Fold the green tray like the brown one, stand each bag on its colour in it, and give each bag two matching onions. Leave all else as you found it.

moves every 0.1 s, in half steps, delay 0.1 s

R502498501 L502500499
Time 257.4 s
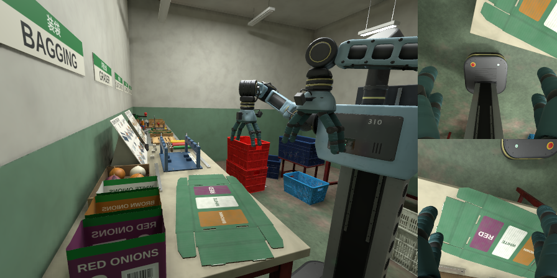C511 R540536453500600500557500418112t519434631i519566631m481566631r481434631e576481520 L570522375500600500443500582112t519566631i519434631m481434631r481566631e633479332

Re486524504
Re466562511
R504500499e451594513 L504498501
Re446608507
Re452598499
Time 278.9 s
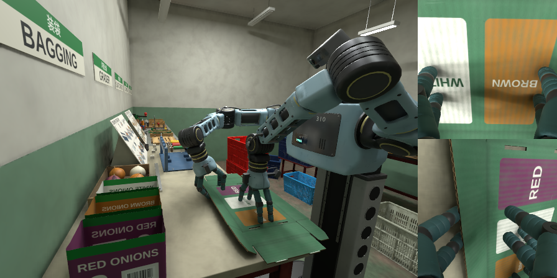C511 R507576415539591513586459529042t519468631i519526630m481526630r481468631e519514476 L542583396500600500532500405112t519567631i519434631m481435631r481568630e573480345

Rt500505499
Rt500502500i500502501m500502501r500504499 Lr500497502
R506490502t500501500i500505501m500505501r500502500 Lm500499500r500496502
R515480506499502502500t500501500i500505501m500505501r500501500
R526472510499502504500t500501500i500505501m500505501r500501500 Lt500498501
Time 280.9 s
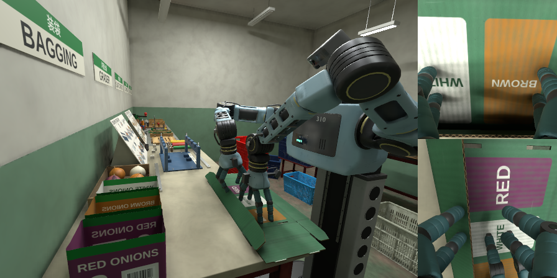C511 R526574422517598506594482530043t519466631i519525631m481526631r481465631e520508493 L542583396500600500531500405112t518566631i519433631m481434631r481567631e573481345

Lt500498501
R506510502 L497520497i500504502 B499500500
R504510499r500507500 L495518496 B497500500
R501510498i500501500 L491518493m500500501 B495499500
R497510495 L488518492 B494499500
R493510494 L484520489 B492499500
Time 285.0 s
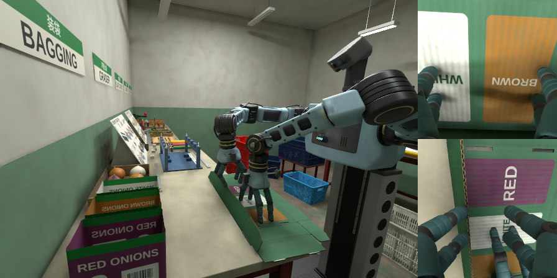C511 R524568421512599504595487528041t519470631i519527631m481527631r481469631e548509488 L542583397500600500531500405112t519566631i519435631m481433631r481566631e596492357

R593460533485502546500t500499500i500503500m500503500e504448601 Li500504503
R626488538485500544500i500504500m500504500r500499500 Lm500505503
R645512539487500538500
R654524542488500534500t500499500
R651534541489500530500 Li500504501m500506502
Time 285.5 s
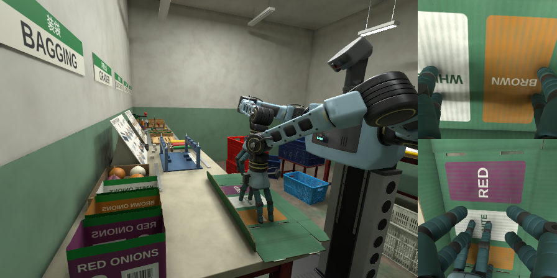C511 R544563428480598495594520527045t519469631i519530631m481530631r481469631e549500505 L542583396500600500531500405112t519566631i519434632m481433631r481566631e596493356

R631546536492500527500e500492477
R604562528493500523500e496506457 Lt499498501r500494503
R566580517496500515500 Li500503501
R533588507497498510500
R506584500498498506500 Lt500498501
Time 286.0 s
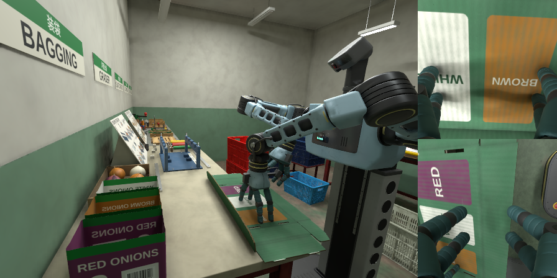C511 R566574433463592490589538525046t519469631i519531631m481531631r481469631e548500502 L542583397500600500531500405112t518566631i519435632m481434631r481566631e596493356

R488568497 Lr500493502
R473536492499500502500
R465506490 Li500502500
R471478492
R477462491501500496500
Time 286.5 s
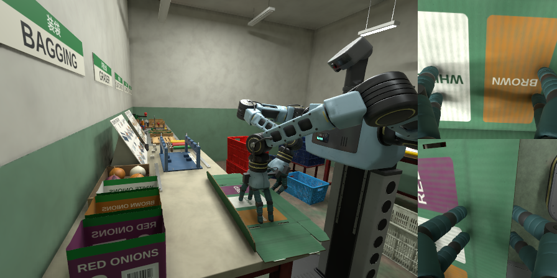C511 R563583433461591489588540525048t519469631i519533631m481533631r481469631e547505499 L542583397500600500531500405112t519566631i519435631m481434631r481566631e596493356

R479454492502500494500 Lt500497501i500502501
R474452490503500490500i500494499m500494499 Li500501501
R468454487501500490500i500492499m500492499 Lm500506501
R463458485501500488500i500490499m500490499
R457466483503500488500i500489499m500488499
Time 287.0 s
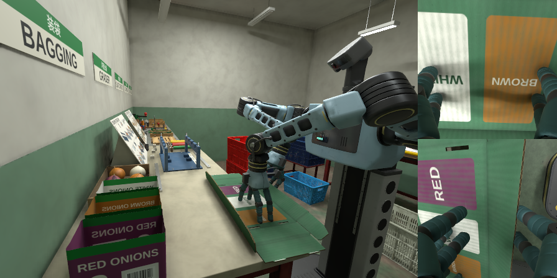C511 R559575432466593490590536526053t519469631i519538631m481538631r481469631e548502503 L541583396500600500532500405112t519566631i519434631m481434631r481566631e596493356

R451474482503502488500i500488499m500487499
R447484481503502488500i500487498m500487498
R445492480503502488500m500487498 Lt499498501m500505503
R445502482503500488500i500488498m500487498
R447510483503500490500i500489499e498508491
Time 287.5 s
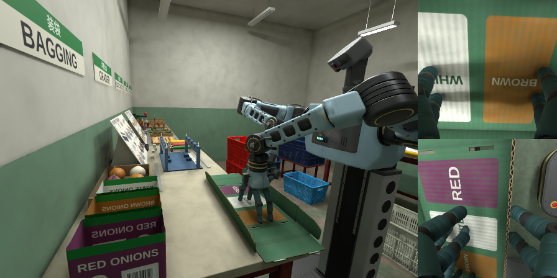C511 R550571429474596493593527527047t519469631i519532631m481533631r481469631e548501505 L541583396500600500532500405112t518566631i519434631m481434631r481566631e596493356

R451516484501500490500e498508491
R456518485500500492500m500490499 Lt500498501
Lm500506502
Ri500492499
Ri500493499m500492499
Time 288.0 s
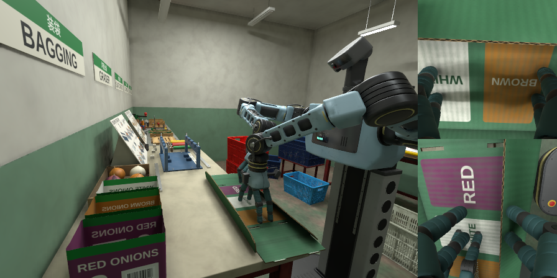C511 R543574427481598494594520527045t519469631i519529631m481530631r481469631e548502504 L541583396500600500532500405112t518566631i519434631m481434631r481566631e596493356

Ri500493499m500492499
Ri500494499
Rt500498500i500496499m500495499r500498500 Li500501501
R492504498503500497500t500486500i500509500m500508500r500486500
R492506498505498491500t500480500i500520501m500519501r500480500 Lr500494503
R494508500506498485500i500522500m500521500
R499510502506498481500i500520499m500519499
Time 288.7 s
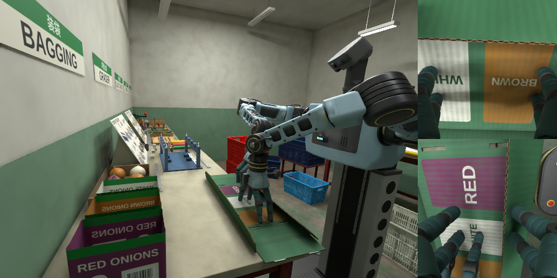C511 R542574427483598495594518528064t519457631i519537631m481537631r481459631e548503503 L541583396500600500532500405112t519566631i519434631m481434631r481566631e596493356

R504510501506498481500i500514499m500513499 Lr500494502
R506510500506500481500i500508499m500507499r500498500
R506510500506500481500i500502499m500502500 Li500501500
R506510500506500479500i500498500m500498501
R506510502506500479500i500496500m500495501
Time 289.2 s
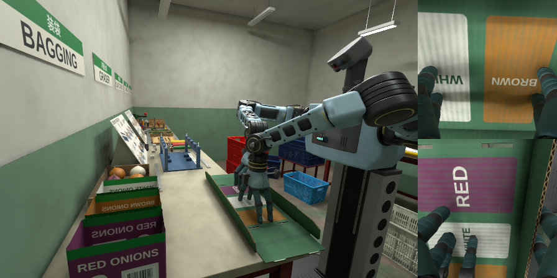C511 R543576427496600499596504529096t519449631i519560630m481560630r481449631e547505502 L541583396500600500532500405112t519566631i519434631m481434631r481566631e596493356

R508510502506500479500i500495501m500494501 Lt500498500
R508512502506500479500i500494501m500493501
R508512500506500479500i500494501m500493501
R508512502508500479500i500494501m500494501
R508514502508500479500i500495501m500495501
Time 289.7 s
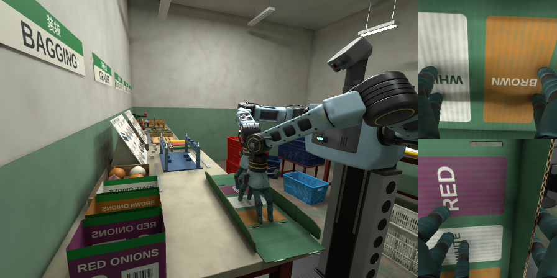C511 R545578428511599503595488529090t519449631i519555630m481554631r481449631e547509500 L541583396500600500532500405112t519566631i519434631m481434631r481566631e596493356

R510514503507500481500i500496501m500495501 Lt500498501
R512514503506500481500i500497500m500496500 Lr500494502
R510512503504500485500i500497500
Ri500498500
Rt500503501m500499500
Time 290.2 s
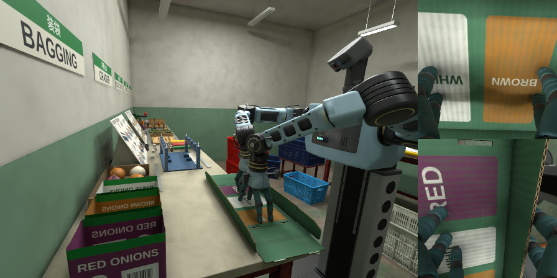C511 R547579428523597507593476528088t519446630i519550631m481549631r481446630e547511498 L541583396500600500532500405112t519566631i519434631m481434631r481566631e596493356

Rt500504501i500500501m500501500r500504501
Rt500505501r500505501 Lt499498502
Ri500501500m500501500r500506501
Rt500506502m500501500r500506502
Rt500506502r500507502 L504512499t500491500i500509500m500511500r500489500
Rt500507502 L504486499t500488500i500512500m500513500r500487500
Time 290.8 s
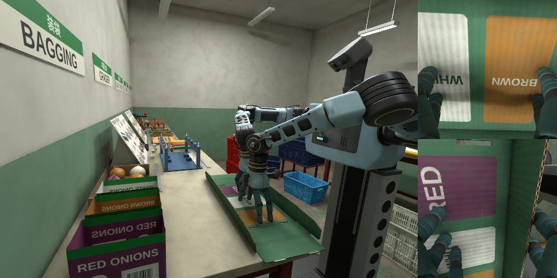C511 R547579428523597507593476528089t519446630i519551631m481551631r481446630e547511498 L541583396500600500532500405112t518566632i519434631m481434631r481566631e596493356

Rr500507502 L502454494i500513500
Rt500507502r500507502 L497412480502502501500t500488500i500514501m500514501r500487500e526460481
L491392452506502502500t500489499i500513500m500513500r500488500e538456467
Rt500506501r500507501 L475412405510502503500t500489499i500513500m500512500r500488500
R510516503t500505501r500506501e501508490 L458448365513502504500t500488500i500512500m500512500r500488500
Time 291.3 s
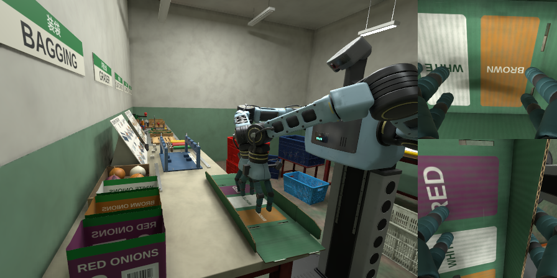C511 R547579428522597507593477528088t519448631i519552631m481552631r481447631e547511498 L541572394500600501531501405084t518550631i519450631m481450631r481550631e600488353

Rt500505501i500494501m500494501r500507501e500506492 L444480334517502505500t500487500i500512500m500512500r500488500
Rt500507501i500489501m500489501r500511501 L439498322519502507500t500487500i500512500m500512500r500488500
Ri500490501r500510501 L436506317519500507500t500498500i500504500m500504500r500496500
Ri500493500m500493500r500507500 L439514327516500509500t500489498i500518497m500518497r500482497
Rt500507501i500497500m500497500r500502500 L448534354513500506500t500499500i500502500m500502500r500498500
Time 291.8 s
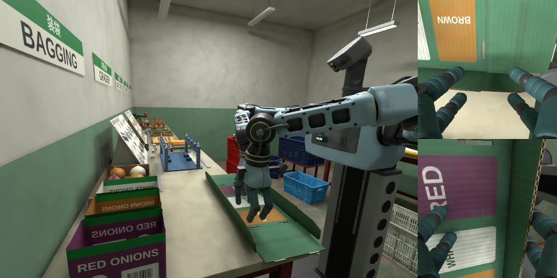C511 R547579428522597507593477528083t519447631i519545632m481545632r481454632e547510498 L530566363497599513529513405050t518533631i519466631m481466631r481534631e605495342

Rt500506501i500500499m500500499r500498500 L468554395509500505500t500490498i500514497m500514497r500487497
Rt500505501i500502500m500501500r500497500 L501564444t500501501i500497501m500497501r500503501e494540500
Ri500502500m500502500r500496500 L538558490
Rt500504501i500502500m500502500 L577536535
Ri500502500r500495500 L597514574499500502500
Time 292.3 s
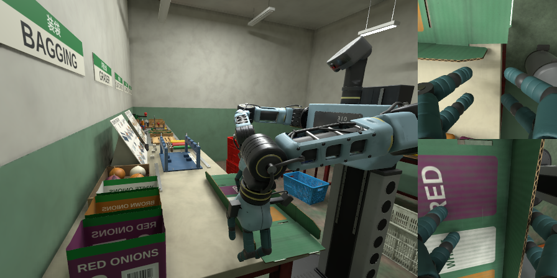C511 R547579428523597507593476528084t519446630i519546632m481546631r481456632e547510498 L525575343495598520529521407038t518528631i519474631m481474631r481527630e603506342

Rm500501500 L584500614e558454458
L553494636i500498500e521460493
L514496633e481472524
Rt500505501 L492498602
L496496543
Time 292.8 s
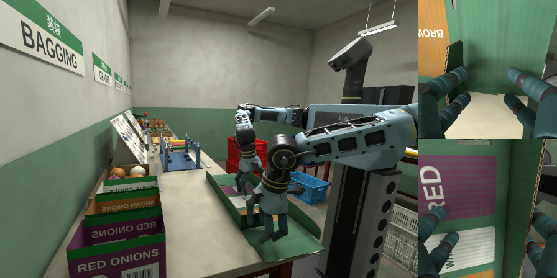C511 R548579428523597507593476528087t519445630i519548632m481548631r481455632e547510498 L539576363493598520529521406042t518529631i519471631m481471631r481529631e612498334

Rr500495499 L514492487m500498500
L540482449
L564470443i500501500m500498500e571498449
L595454475e591492445
Rm500501500 L621444507e607484447
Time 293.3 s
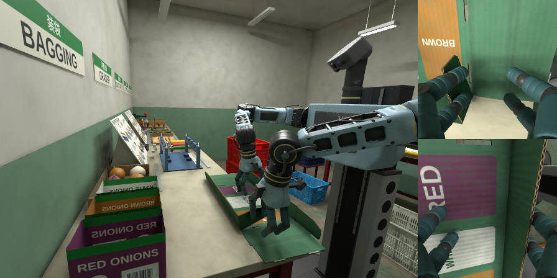C511 R547579428523597507593476528087t519446630i519549631m481548631r481454631e547510498 L543574363494598520529521407043t518529631i519470631m481471631r481529631e616497332

L644450527e623490450
L658466531e633518451
Rm500499500 L664490524
L651514516
L614548510
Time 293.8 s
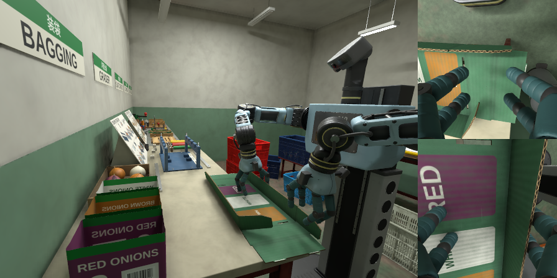C511 R547579428523597507593476528087t519445630i519549631m481549631r481453631e547510498 L570566365493598520529521406042t518529631i519471631m481470631r481529631e641497321

L562570503
L499568489
L447548483
L403524489
L380506511
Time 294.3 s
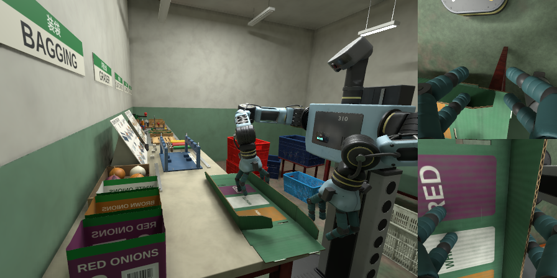C511 R548579428523597507593476528088t519445630i519549631m481549631r481453631e547510498 L581576365494598520528521407042t518529631i519471631m481470631r481529631e650504318

L381500551m500501500
L400498586
L435500602
L467504601i500499500
L493506590m500499500
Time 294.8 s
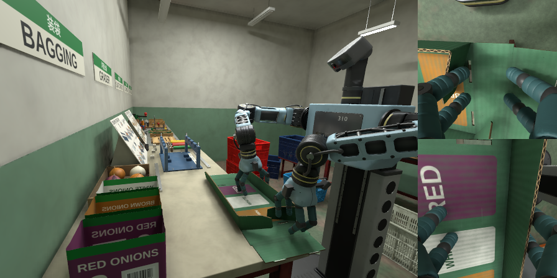C511 R547579428523597507593476528087t519446630i519549631m481549631r481453631e547510498 L560577374495598520529521406041t518529631i519472631m481471631r481529631e626501325

L502496571
L498470537e486480513
L497446497504500501500i500498501
L512442451510500503500
L538456411519500506500
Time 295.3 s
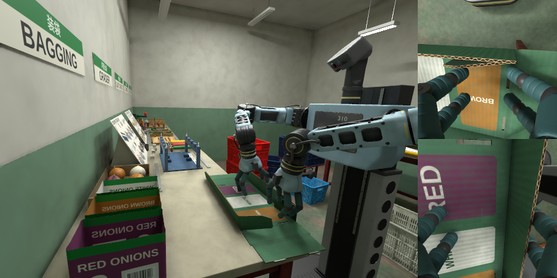C511 R547579428523597507593476528087t519446630i519549631m481549631r481453631e547510498 L559573385494598521529521407043t518529631i519470631m481470631r481529631e622498328

L567482376529500508500i500501500
L588502353537500510500
L601516342540500512500
L600520346538500513500
L588520367532500511500
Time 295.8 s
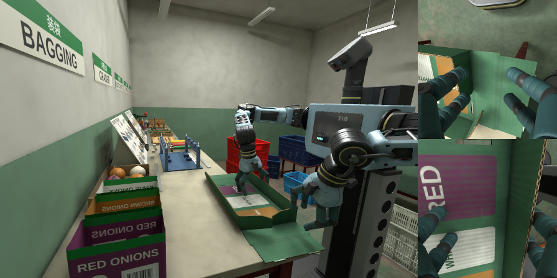C511 R547579428523597507593476528087t519445630i519549631m481549631r481453631e547510498 L571569363488591539527541413043t518529631i519470631m481470631r481529631e649507318

L569516397525500507500
L542510439
L521504471
hold
hold
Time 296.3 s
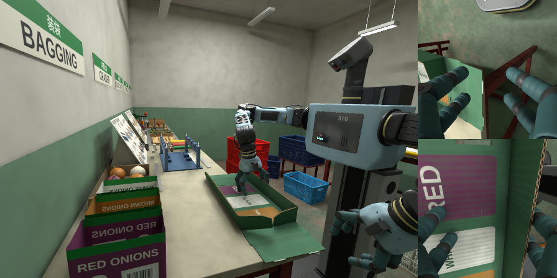C511 R548579428523597507593476528088t519445630i519549631m481549631r481453631e547510498 L583572343483583554524556421043t518529631i519470631m481470631r481529631e668513319

hold
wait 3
L497500503
hold
L497500503
hold
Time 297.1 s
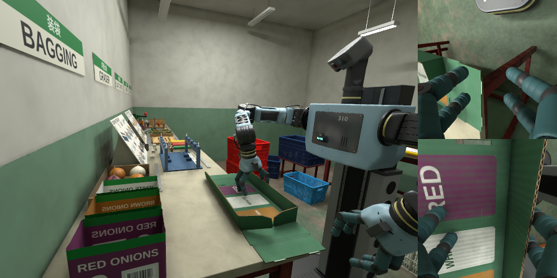C511 R548579428523597507593476528088t519445630i519549631m481549631r481453631e547510498 L583572343484583554524556421043t518529631i519470631m481470631r481529631e667513319

hold
L499522502502500501500
L499546502504500501500
L499574504506500502500
L499590504
L498590508503500503500e469506493
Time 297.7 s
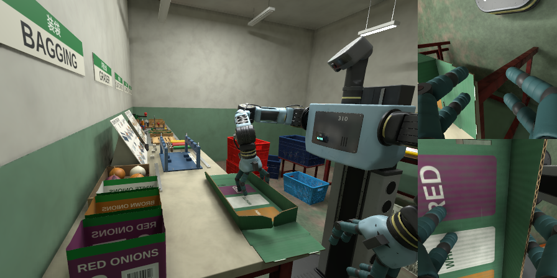C511 R548579428523597507593476528088t519445630i519549631m481549631r481453631e547510498 L583580344484581556524558422043t518529631i519470631m481470631r481529631e666514319

L496580513
L492546529
L488512542
L487474544498500499500
L487448538496500499500
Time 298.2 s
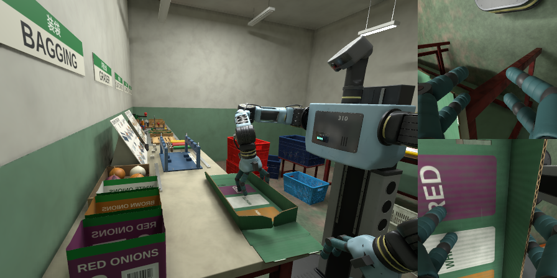C511 R547579428523597507593476528087t519445630i519549631m481549631r481453631e547510498 L582590349483581556524559423043t518529631i519470631m481476630r481529631e661514318

L488430534494500498500
L486422535490500497500m500488503
L472420540490502497500m500482504
L457426542491502495500m500478505
L438436543491502495500m500477504
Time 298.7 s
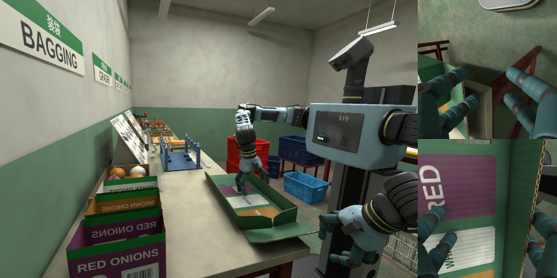C511 R548579428523597507593476528088t519445630i519549631m481549631r481452631e547510498 L579577354483583553524555420043t518529631i519470631m481481629r481529631e662513318

L424444541m500480503
L414454538m500486501
L407462540m500491500e404468510
L406472544m500494500e404476514
L410482547501500502500m500497500e407482519
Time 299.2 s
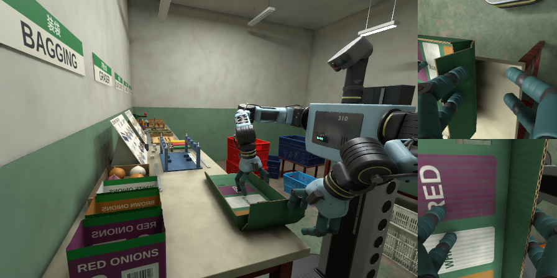C511 R547579428523597507593476528088t519445630i519549631m481549631r481452631e547510498 L564567362486585550525552418043t518529631i519470631m481462632r481529631e647508318

L422494553503500503500m500499500e419490521
L438504557m500501500
L454516558503498503500m500503500
L469528556m500503500
L480538546m500503499
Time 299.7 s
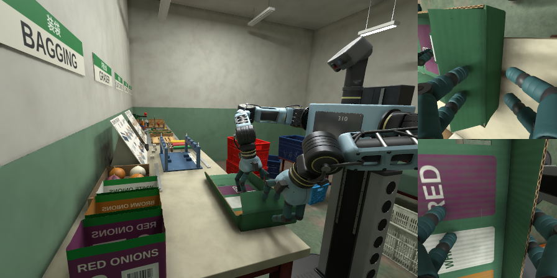C511 R547579428523597507593476528088t519445630i519549631m481549631r481452631e547510498 L550567372485584552524554419043t518529631i519470631m481466632r481529631e631506322

L486544535m500501500
L492544521500500500500i500498500m500502499
L497542512498500499500m500503500
L500536506487500496500i500497501
L501530502475500493500e473480515
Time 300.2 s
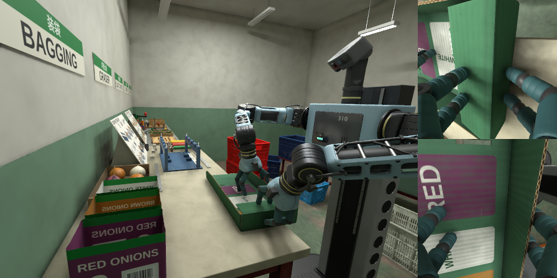C511 R547579428523597507593476528088t519445630i519549631m481549631r481452631e547510498 L548575377484584552524555420042t518529631i519471630m481469631r481529631e626509324

L499520502477500493500m500502500
L500512500
L501506498492500498500i500501500
Lm500502500
Li500502500
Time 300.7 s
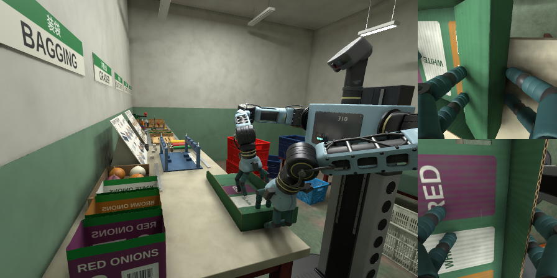C511 R547579428523597507593476528088t519445630i519549631m481549631r481452631e547510498 L548577378487589543526545415045t518529631i519468631m481469631r481529631e623506326

Li500503500m500503500
L501506502491500495500t500495500i500501500m500501500r500495500
L500508508479500492500m500501500
L499508512464500488500t500495500m500501500r500495500
L499508510449500483500t500495500m500501500r500495500
